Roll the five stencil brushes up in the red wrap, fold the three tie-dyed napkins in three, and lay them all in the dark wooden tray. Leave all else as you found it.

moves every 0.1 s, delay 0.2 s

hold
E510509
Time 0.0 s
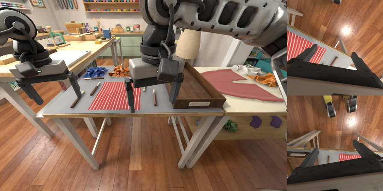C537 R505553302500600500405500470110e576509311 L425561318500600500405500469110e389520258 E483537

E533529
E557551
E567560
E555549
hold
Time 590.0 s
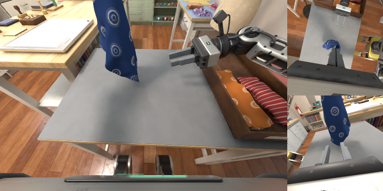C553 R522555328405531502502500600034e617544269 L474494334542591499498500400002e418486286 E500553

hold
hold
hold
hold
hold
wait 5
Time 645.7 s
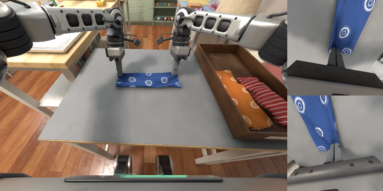C553 R536587345499596471501529596002e578528303 L470586343499595470501470405002e426522303 E500553

R500500500502500500510 L499500501502500499500
R500500500504500500500 L500500501504500499507
R500499500506500500518 L500499502506500500516
R500498501506501500500 L500499503506500500500
R500498501506501500508e508494497 L499499504506500500509
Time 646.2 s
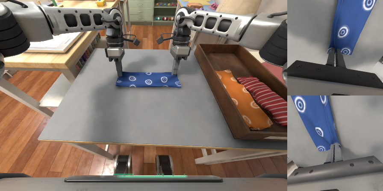C553 R536587346499597475501525597010e580527302 L470587343500597475501475403020e424521302 E500553

R500499500506501500500 L499499504506500500500
R500499500506501500500 L500499502506500500500
R500500500504501499500 L500500501504500500500
R500500499503500499505 L500500500503500500504
R500501498502500500500 L499500499502500500500
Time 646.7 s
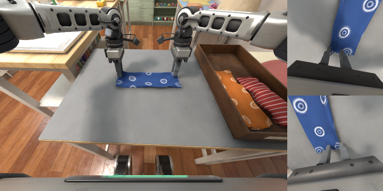C553 R536586346499599486503514599028e584525300 L470586345500599486501486401029e420519301 E500553

R500501498502501500500 L500500498502500499503
R500501498502501500500 L500501498502501499500
R500501498502501500500 L500500499502501500500
hold
R500500500500500500503 L500500500
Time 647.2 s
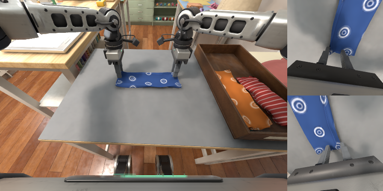C553 R536587345499600490504510599033e587525299 L470587344500600490500490400036e418519300 E500553

hold
hold
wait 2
R500500502501499500500 L500500502500499500500
R501500504501497500500 L500500504500498500500
R501500505500496500500 L500500505500498500500
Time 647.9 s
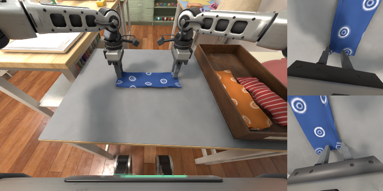C553 R536587345499600491504509600036e587525299 L470587344500600491500491400036e418519300 E500553

R500501504500497500500 L500501505500498501500
hold
R500502501 L500502501
R500503500 L500503500
R500504500 L500504500
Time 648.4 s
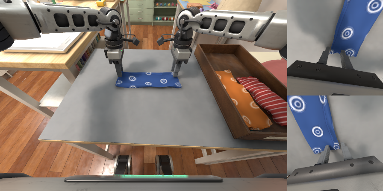C553 R536587347500600492499508600036e586525299 L470587346499600491504491400036e420519301 E500553

R500504500 L500504499
R500504500 L500504500
R500503500 L500503500
R500502500 L501503500
hold
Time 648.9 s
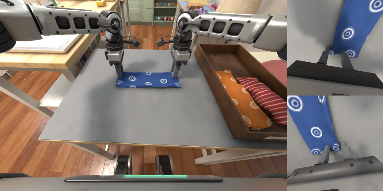C553 R536589347500600492499508600036e586526299 L470589346499600491503491400036e420520301 E500553

R500501499
hold
R500500500
hold
R500501500 L500501500
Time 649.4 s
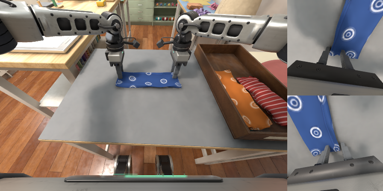C553 R536589347500600492499508600036e586526299 L470590346499600491503491400036e420520301 E500553

R500503500
R500504500 L500502499
R500504500
L500502500500500500500
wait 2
R500504500497499500500 L500503500497500500500
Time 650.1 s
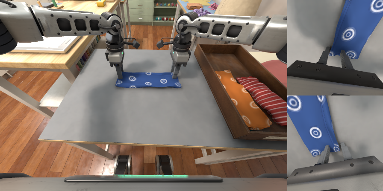C553 R536590347500600492499508600036e586527300 L470590346500600492504492400036e420520301 E500553

R500504499494499500497 L500503499496500500497
R500505499495500500500 L500503499496500500496
R500505498497500500496 L500504499497500500496
L500504498
R500505496498500500497 L499504497498500500497
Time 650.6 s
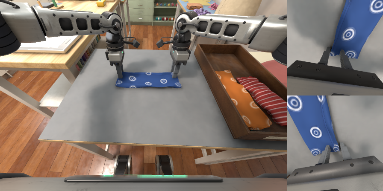C553 R536590347500599488499512599030e584527300 L470590346500599488504488401029e421521302 E500553

R500505495497500500500 L499504496
R500505494497500500496 L499504496498500500496
L500503495
R500505494497500500495 L500503496497500501497
R500505494496500500500 L500503495
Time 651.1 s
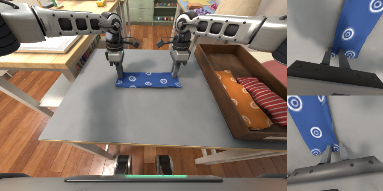C553 R536590347500599488499512599025e584527300 L470590345500599487504487401024e421521302 E500553

R500505494496500500496 L500503496497500500496
R500505494496500500500 L500503496497501500500
R500505495496500500496 L500503497497501500497
R500505494 L500503496497500500500
R500505495497500500497 L500503496497500501496
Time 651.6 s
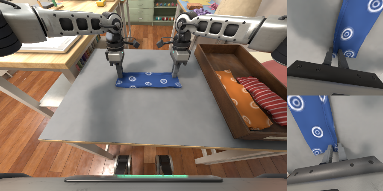C553 R536590346500599484499516599015e584527300 L470590344500599484503484401015e421522302 E500553

R500504494496500500500 L500503495
R500504494496500500494 L500503496498500500494
R500504493497500500494 L500503495498500500494
R500504495 L499502495498500500495
R500504496
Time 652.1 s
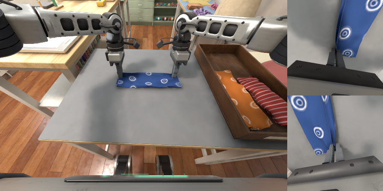C553 R536590344500598481499519598007e583528300 L470590343500598482504482402005e421522302 E500553

R500504496 L500501497
L500501498
hold
hold
hold
hold
